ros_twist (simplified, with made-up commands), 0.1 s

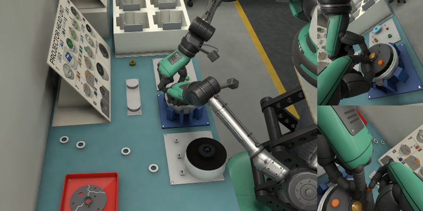R 496 10 894, 0 0 -100, 88 48 0, 1, tips 18 35 106, 19 56 108, 6 45 63, -10 43 56, -22 42 51. L 455 81 885, 6 -8 -99, -42 90 -10, 0, tips 33 -78 95, 29 -111 121, 5 -40 64, -10 -37 59, -22 -38 55. Base. Camera 502 860 1672, 3 -71 -71, -100 -4 0

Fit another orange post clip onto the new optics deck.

right_twist: {linear: {x: 0.003, y: 0.001, z: -0.006}, angular: {x: 0.00, y: 0.00, z: 0.00}}
right_gripper: {position: 0.000}
right_thumb: {thumb_x: 0.000, thumb_y: 0.000, thumb_z: 0.000}
right_index: {index_x: 0.000, index_y: 0.000, index_z: 0.000}
right_middle: {middle_x: 0.000, middle_y: 0.000, middle_z: 0.000}
right_ring: {ring_x: 0.000, ring_y: 0.000, ring_z: 0.000}
right_little: {little_x: 0.000, little_y: 0.000, little_z: 0.000}
left_twist: {linear: {x: 0.000, y: 0.000, z: 0.000}, angular: {x: 0.00, y: 0.00, z: 0.00}}
left_gripper: {position: 0.000}
left_thumb: {thumb_x: 0.000, thumb_y: 0.000, thumb_z: 0.000}
left_index: {index_x: 0.000, index_y: 0.000, index_z: 0.000}
left_middle: {middle_x: 0.000, middle_y: 0.000, middle_z: 0.000}
left_ring: {ring_x: 0.000, ring_y: 0.000, ring_z: 0.000}
left_little: {little_x: 0.000, little_y: 0.000, little_z: 0.000}
cmd_vel: {linear: {x: 0.000, y: 0.000}, angular: {z: 0.00}}
